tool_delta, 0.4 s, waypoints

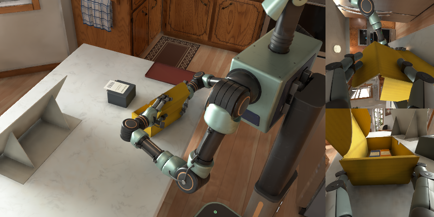R 93 1115 1250, -68 20 -70, -71 0 70, 126, tips 0 -76 144, 12 75 145, -12 74 146. L 59 964 1068, 64 14 76, -8 99 -11, 79, tips 0 49 146, 12 -46 146, -12 -47 147. Base. Camera 2073, 3 67 74, 100 -4 0

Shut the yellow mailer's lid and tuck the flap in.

R500500500500500500492t500531508i500476507m500475506 L439499501500500437501t500500500i500499500m500500500 B500500500
